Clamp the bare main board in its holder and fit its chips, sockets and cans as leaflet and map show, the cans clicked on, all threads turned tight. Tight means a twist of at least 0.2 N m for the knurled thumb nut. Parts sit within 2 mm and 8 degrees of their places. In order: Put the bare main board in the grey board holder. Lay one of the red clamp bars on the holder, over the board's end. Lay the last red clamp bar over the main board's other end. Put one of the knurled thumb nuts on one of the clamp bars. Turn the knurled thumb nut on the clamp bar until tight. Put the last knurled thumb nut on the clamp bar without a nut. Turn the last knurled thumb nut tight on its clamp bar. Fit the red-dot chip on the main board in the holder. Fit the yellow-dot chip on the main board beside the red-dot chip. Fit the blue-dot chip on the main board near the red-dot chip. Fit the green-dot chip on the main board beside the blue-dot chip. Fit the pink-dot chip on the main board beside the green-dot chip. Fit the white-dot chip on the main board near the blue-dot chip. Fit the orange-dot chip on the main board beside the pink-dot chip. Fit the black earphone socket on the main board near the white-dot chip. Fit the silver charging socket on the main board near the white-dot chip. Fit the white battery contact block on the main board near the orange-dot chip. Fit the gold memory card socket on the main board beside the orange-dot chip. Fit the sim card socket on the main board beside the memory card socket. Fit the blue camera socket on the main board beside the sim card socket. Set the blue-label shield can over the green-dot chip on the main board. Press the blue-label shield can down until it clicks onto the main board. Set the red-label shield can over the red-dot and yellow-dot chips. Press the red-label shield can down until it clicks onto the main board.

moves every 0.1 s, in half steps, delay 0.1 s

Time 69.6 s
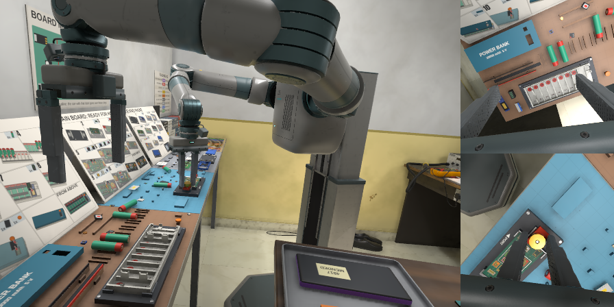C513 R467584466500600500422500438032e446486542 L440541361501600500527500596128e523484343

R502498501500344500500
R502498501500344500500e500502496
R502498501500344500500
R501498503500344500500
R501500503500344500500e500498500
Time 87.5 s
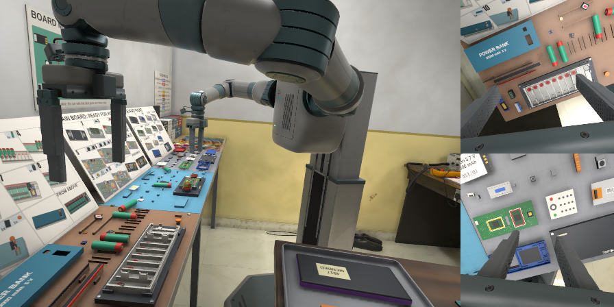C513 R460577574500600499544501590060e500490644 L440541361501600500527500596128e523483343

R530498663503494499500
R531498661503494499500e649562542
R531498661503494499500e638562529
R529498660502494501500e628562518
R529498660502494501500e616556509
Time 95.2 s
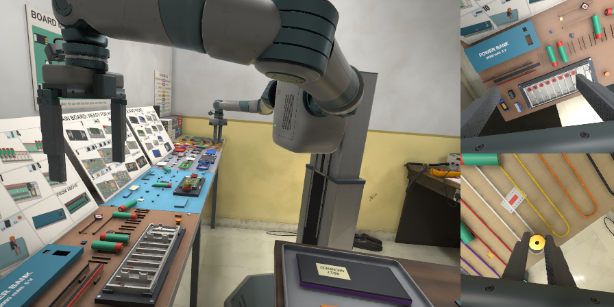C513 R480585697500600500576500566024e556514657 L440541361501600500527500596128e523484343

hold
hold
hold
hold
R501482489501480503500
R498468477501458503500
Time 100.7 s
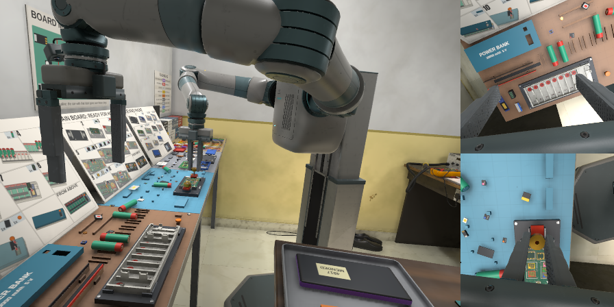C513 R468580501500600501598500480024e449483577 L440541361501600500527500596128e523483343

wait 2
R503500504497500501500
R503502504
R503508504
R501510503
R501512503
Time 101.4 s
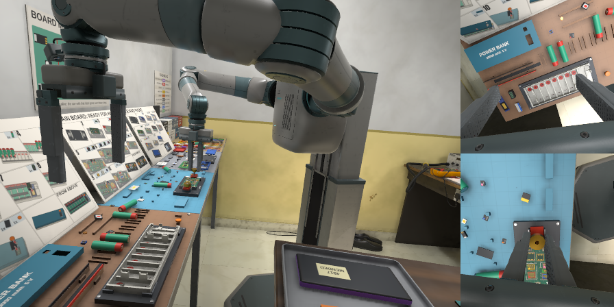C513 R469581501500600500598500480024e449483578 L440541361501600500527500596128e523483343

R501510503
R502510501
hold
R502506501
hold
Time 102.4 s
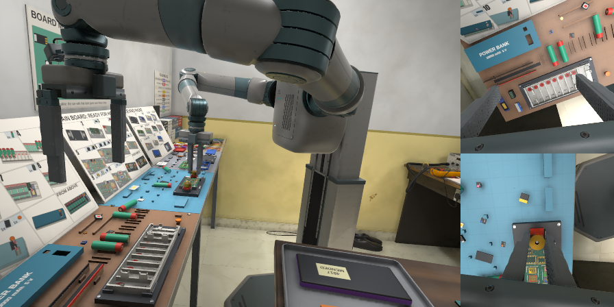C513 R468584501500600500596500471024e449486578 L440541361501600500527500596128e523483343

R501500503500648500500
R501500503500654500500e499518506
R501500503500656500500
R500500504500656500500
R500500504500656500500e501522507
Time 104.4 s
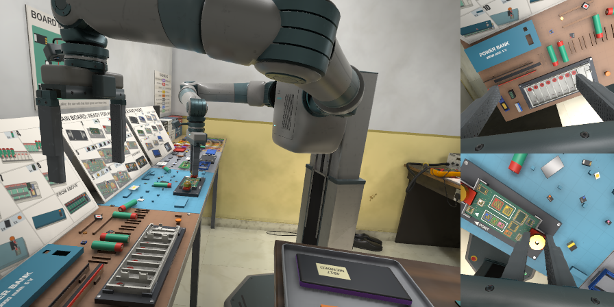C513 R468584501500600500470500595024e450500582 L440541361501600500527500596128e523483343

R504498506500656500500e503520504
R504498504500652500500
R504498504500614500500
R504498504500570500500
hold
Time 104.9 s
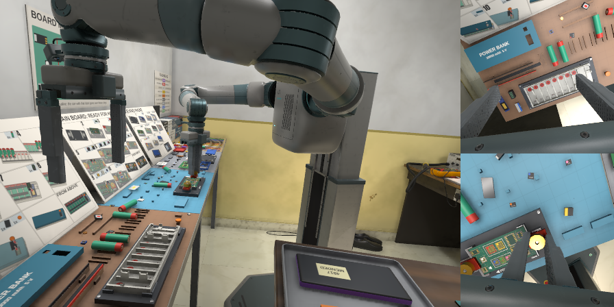C513 R468584501500600500560500580024e450504583 L440542361501600500527500596128e523483343

hold
hold
hold
R501498503
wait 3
R501498503500500500500
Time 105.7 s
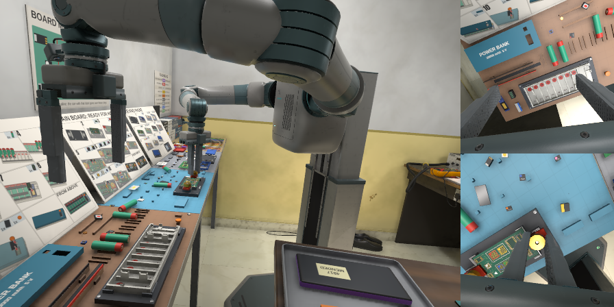C513 R468584501500600500566500575024e450505584 L440541361501600500527500596128e523483343

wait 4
R501498503500500500510
R501498503500500500507
hold
hold
R504500502500476500500
R504500502500436500500
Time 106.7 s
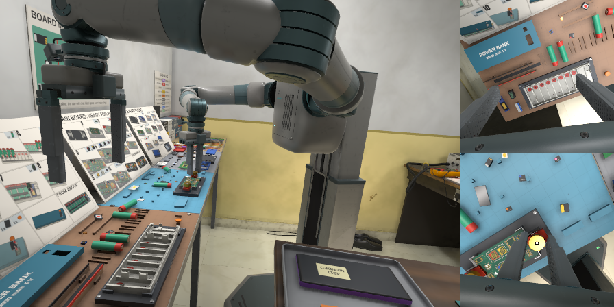C513 R468584501500600500566500575031e450505584 L440541361501600500527500596128e523483343

R505500503500396500500
R504498502500368500500e497480492
R504498502500354500500
R504498502500348500500
R502498501500344500500e496476494
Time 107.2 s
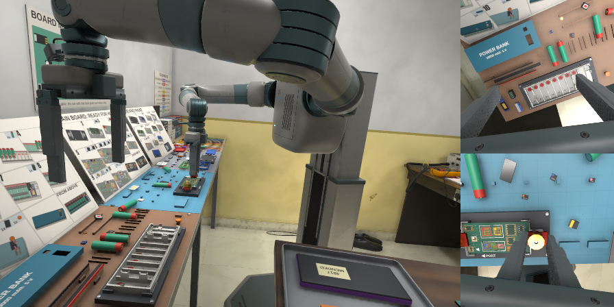C513 R468584501500600500520500598031e450503583 L440541361501600500527500596128e523483343

R502498501500342500500
R501498503500338500500
R501498503500338500500e498482495
R501498503500336500500
R502498501500336500500e497476492
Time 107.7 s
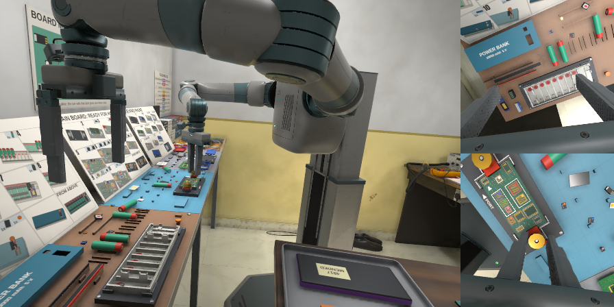C513 R468584501500600500419500558031e450499582 L440541361501600500527500596128e523484343

R504500502500336500500
R502498501500338500500
R502500501500340500500e498480495
R501498503500342500500
R501498503500344500500
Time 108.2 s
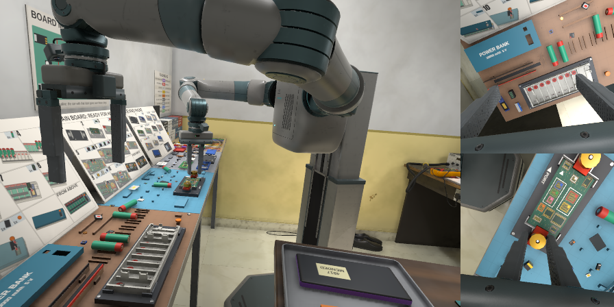C513 R468584501500600500411500455031e449495581 L440541361501600500527500596128e523483343

R502498501500344500500e499480493
R504500502500344500500
R502498501500344500500
R502498501500344500500e499480493
R501498503500344500500
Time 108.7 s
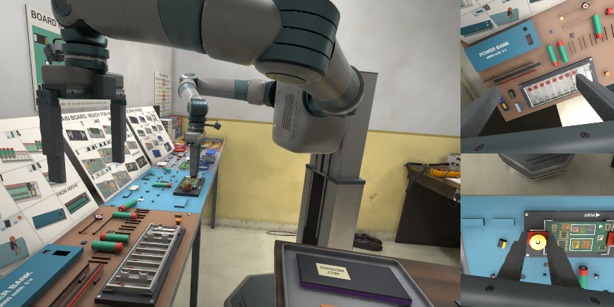C513 R469584501500600500493500400031e449491580 L440541361501600500527500596128e523483343

R501498503500344500500
R502498501500344500500e500482491
R502498501500344500500
R502498501500364500500
R504498502500408500500
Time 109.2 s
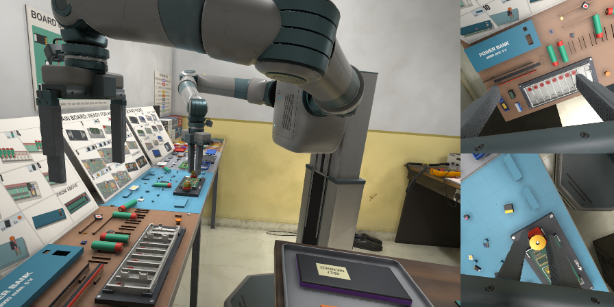C513 R468584501500600500576500435031e449487579 L440542361501600500527500596128e523483343

hold
hold
R501500503
hold
hold
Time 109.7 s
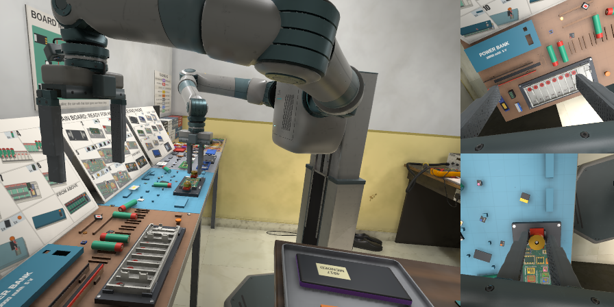C513 R469584501500600500598500480031e449487578 L440541361501600500527500596128e523484343

R499498502499484502500e500492496
R500498500499470502500
R500498500499470502500
R502498501500480500500
hold
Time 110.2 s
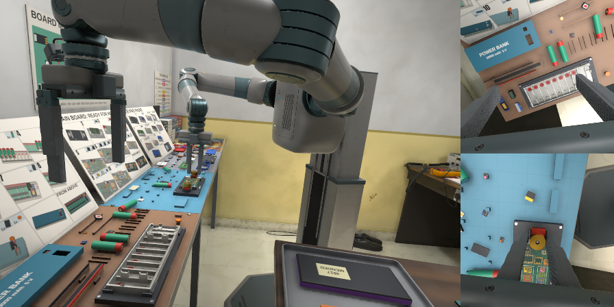C513 R468584501500600500600500493031e449485578 L440541361501600500527500596128e523483343

hold
hold
hold
R502500501500500500489
hold
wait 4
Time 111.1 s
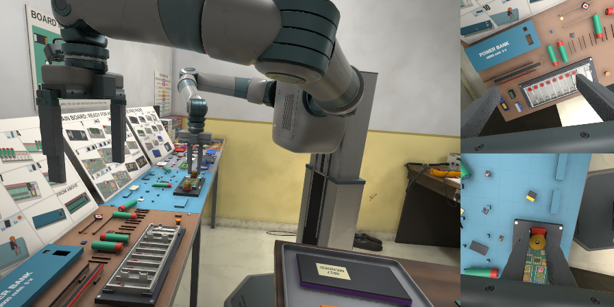C513 R468584501500600500600500495025e449485578 L440541361501600500527500596128e523483343

R501498503499508502500
R501498503499546502493
R501498503500590500500
R501498503500628500500e500514500
R501498503500646500504
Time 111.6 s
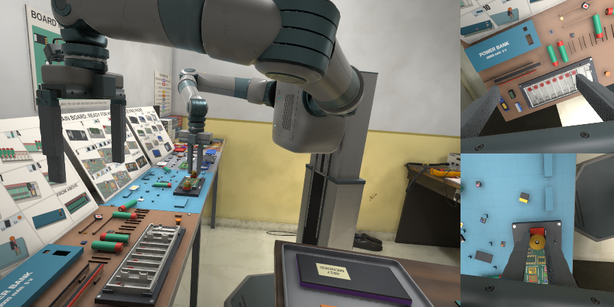C513 R468584501500600500595500469025e449486578 L440541361501600500527500596128e523483343

R501498503500654500500
R501498503500656500500
R501498503500656500500e500520504
R501498503500656500500
R501498503500656500500e500512504
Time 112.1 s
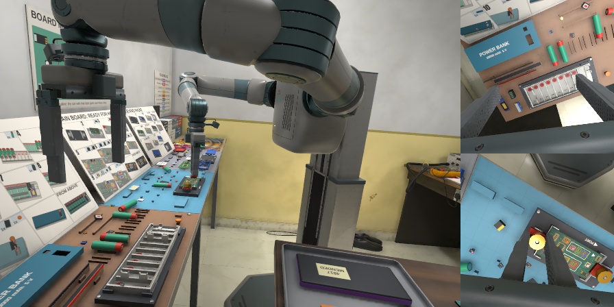C513 R468584501500600500524500403025e449490579 L440541361501600500527500596128e523483343

R501498503500656500500
R501498503500658500500
R501498503500660500500
R501498503500662500500e502524505
R501498503500662500500
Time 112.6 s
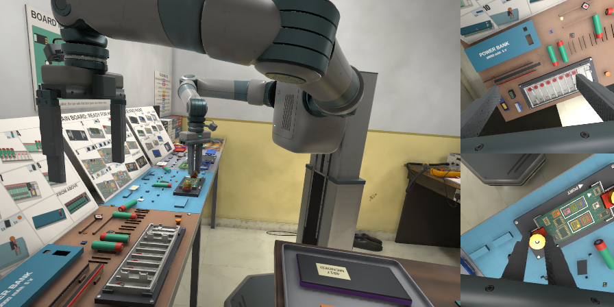C513 R468584501500600501436501423025e449493580 L440541361501600500527500596128e523483343

R501498503500662500500e501520507
R501498503500660500500
R501498503500660500500e502516505
R501498503500658500500
R501498503500658500500
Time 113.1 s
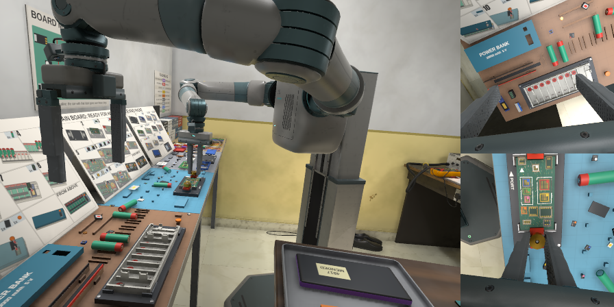C513 R468584501501600500402501520025e449498581 L440541361501600500527500596128e523483343

R501498503500656500500e503520504
R499500502500656500500
R499500502500656500500
R499500502502656501500e501520503
R499500502502656501500
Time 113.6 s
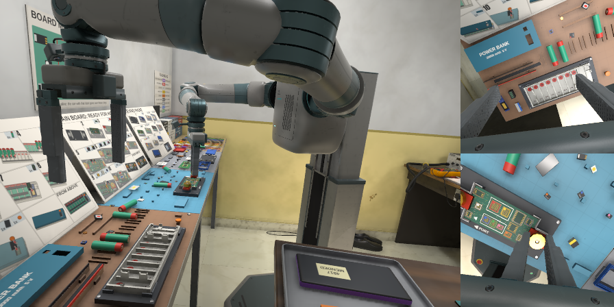C513 R469584501501600500468501595025e450501583 L440541361501600500527500596128e523484343

R499500502502650501500
R499500502502610501500
R500500504500566500500
hold
hold
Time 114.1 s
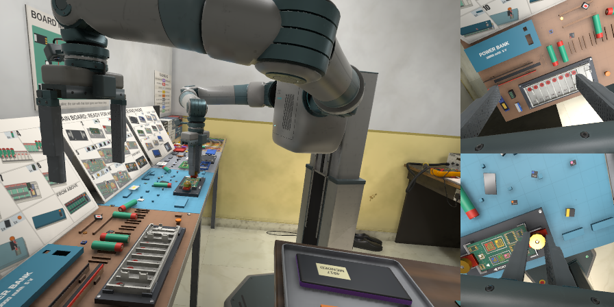C513 R469584501501600500551500586025e450505583 L440541361501600500527500596128e523483343

hold
hold
R501498503
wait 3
R501498503500500500510
R501498503500500500507
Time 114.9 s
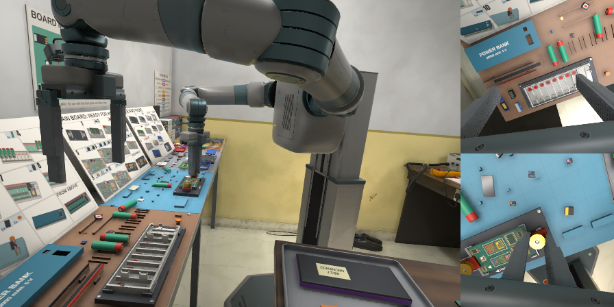C513 R469584501501600499555500584025e450506583 L440541361501600500527500596128e523483343

R501498503500496500500
R502500501499462502500
R502500501501416503500
R502500501499376502500e497482496
R501498503500356500500
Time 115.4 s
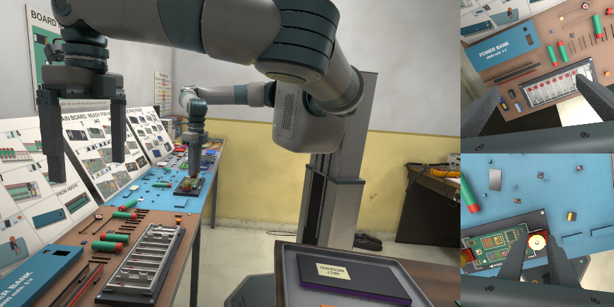C513 R468584501500600499542500591032e450505583 L440541361501600500527500596128e523483343

R501498503500348500500
R503498504500344500500e497476492
R502498501500344500500
R502498501500344500500
R502498501500344500500e497482492
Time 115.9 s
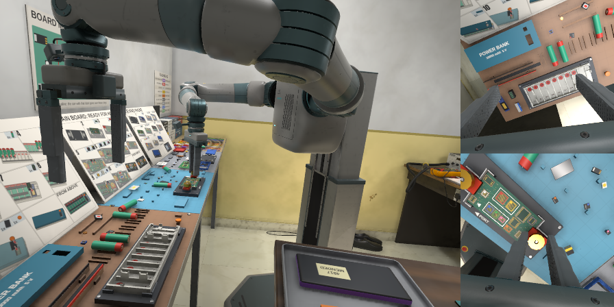C513 R468584501500600500438500579032e450501582 L440541361501600500527500596128e523483343

R503500504500344500500
R501498503500342500500e496478494
R503498504500340500500
R502498501500338500500e497476492
R502498501500338500500
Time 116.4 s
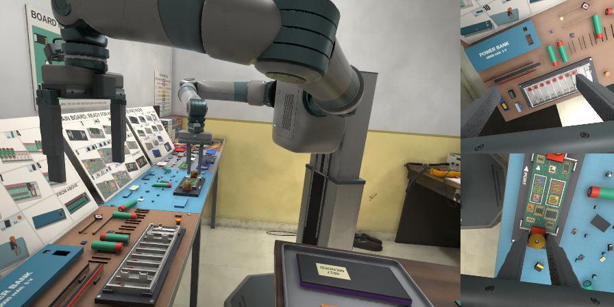C513 R468584501500600501401500486032e449497581 L440541361501600500527500596128e523483343

R502498501500338500500
R501500503500336500500e499480493
R502498501500336500500
R501498503500338500500
R504498502500342500500e499478493
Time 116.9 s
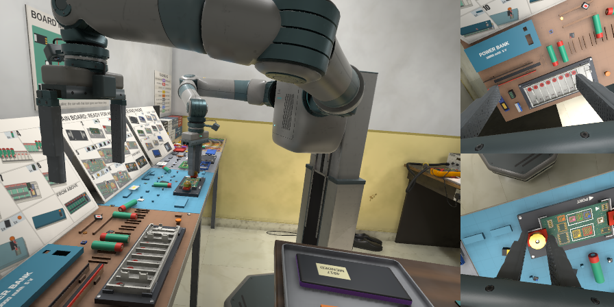C513 R468584501500600500466500406032e449493580 L440542361501600500527500596128e523483343

R502498501500344500500
R502498501500344500500
R502500501500344500500
R501500503500344500500e500482496
R501500503500344500500
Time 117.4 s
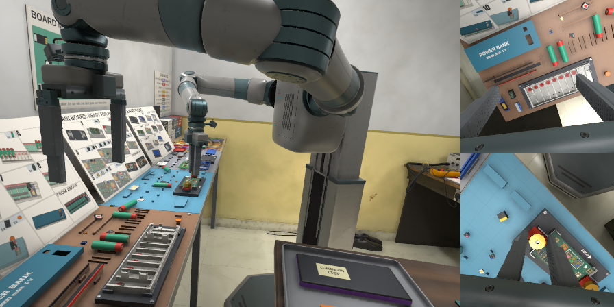C513 R468584501500600500564500423032e449489579 L440541361501600500527500596128e523483343

R501498503500348500500
R502498501500384500500
hold
hold
hold
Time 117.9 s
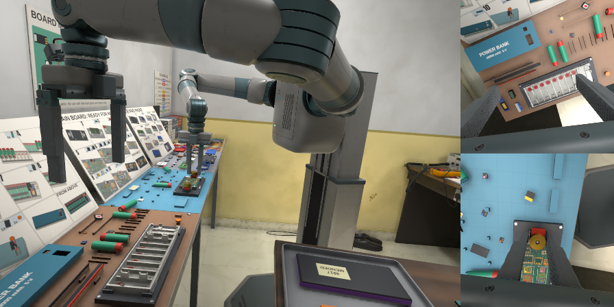C513 R468584501500600500600500491032e449487578 L440541361501600500527500596128e523483343

hold
hold
R501498503499500502489
hold
hold
R501498503
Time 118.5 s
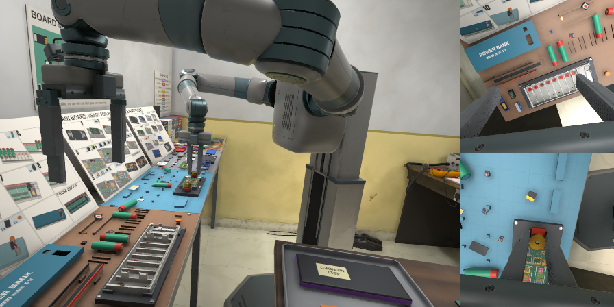C513 R468584501500600500600500495026e449487578 L440541361501600500527500596128e523483343

R501498503500504500500
R501498503500542500500e500498496
R501498503500586500492
R501498503500626500500
R501498503500646500500
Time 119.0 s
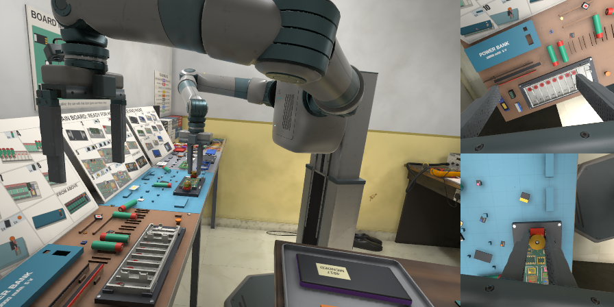C513 R468584501500600500598500479026e449487578 L440541361501600500527500596128e523483343

R501498503500652500500e500518500
R501498503500654500500
R501498503500658500500
R501498503500660500500e500518504
R501498503501662498500
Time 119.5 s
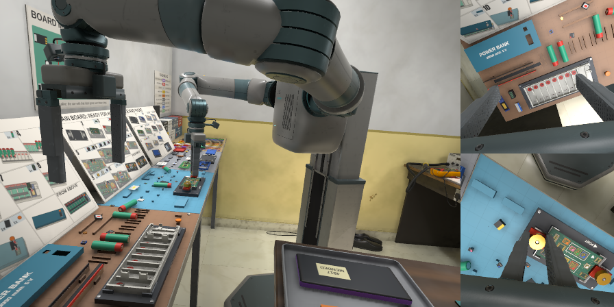C513 R468584501500600500526500403026e449490579 L440541361501600500527500596128e523483343

R501498503501664498500
R501498503500664500500e501522507
R501498503500664500500
R501498503500664500500e502520505
R501498503500664500500
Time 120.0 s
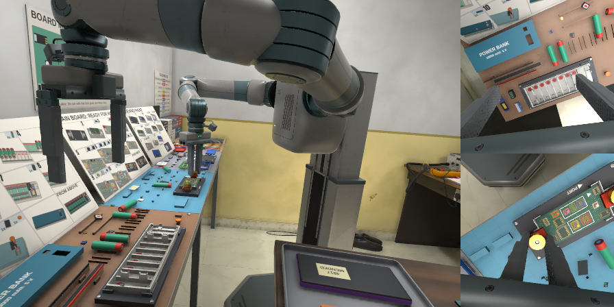C513 R468584501501600500427501432026e449494580 L440542361501600500527500596128e523483343

R501498503500664500500e502518505
R501498503500662500500
R501498503500660500500
R501498503500658500500e502518505
R501498503500656500500
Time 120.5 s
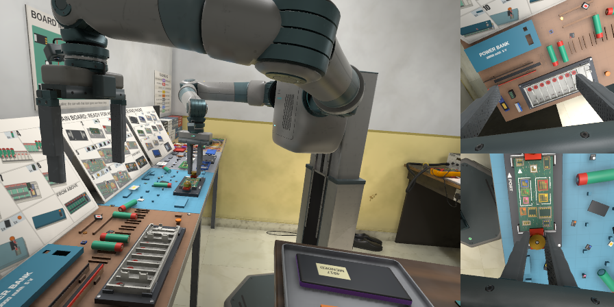C513 R468584501501600500405501532026e449498582 L440542361501600500527500596128e523483343

R501498503500656500500
R501498503500656500500e502518505
R501498503500656500500
R501498503500656500500
R501498503500656500500e503524508
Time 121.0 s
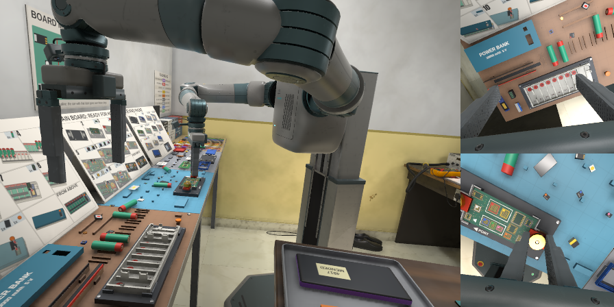C513 R468584501500600500480500598026e450502583 L440542361501600500527500596128e523483343

R501498503500646500500
R501496503500606500500
hold
R501496503500526500500
hold
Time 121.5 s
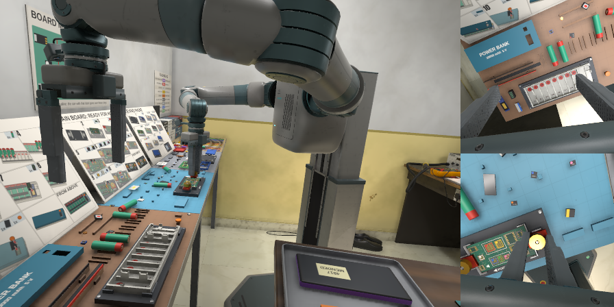C513 R468585501500600500551500586026e450506583 L440541361501600500527500596128e523483343

hold
hold
R501496503500500500510
R501496503500498500506
hold
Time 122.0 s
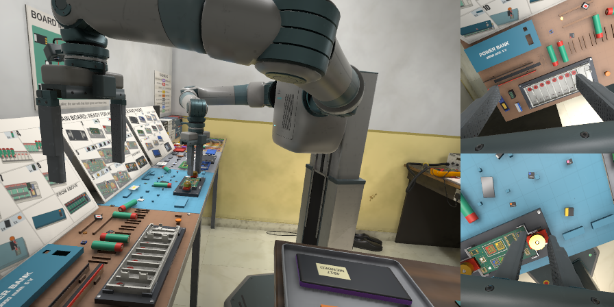C513 R468584501500600500555500584035e450506583 L440541361501600500527500596128e523483343

hold
R502500501500490500500
R502500501500450500500e497486501
R502500501500404500500
R502498501500368500500
